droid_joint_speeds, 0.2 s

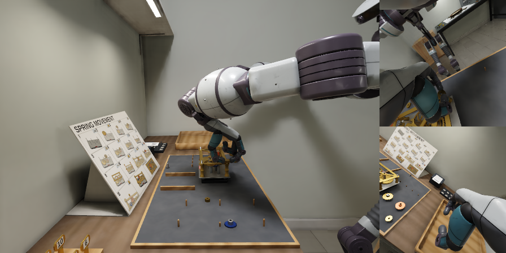R joints 142 88 -111 118 -105 59 -151, 638 -468 212, 0 0 -100, 100 9 0, 18, tips 24 31 133, 26 85 135, 9 54 93. L joints 116 24 -99 79 123 -98 -120, 685 42 87, 0 -1 -100, 99 10 -1, 6, tips 31 -39 132, 26 -76 135, 9 -56 78. Torso joints 426. Base. Camera 793 852 357, 3 -99 -16, -100 -2 -3

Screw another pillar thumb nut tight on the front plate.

[0.00, -0.01, 0.00, 0.02, -0.02, 0.01, 0.03, 0.84, 0.000, 0.000, 0.000, 0.000, 0.000, 0.000, 0.000, 0.000, 0.000, 0.03, -0.07, -0.06, 0.01, -0.12, -0.17, -0.41, 1.00, -0.005, -0.002, -0.001, 0.000, 0.000, 0.000, 0.000, 0.000, 0.000, 0.004, 0.000, 0.000, 0.00]
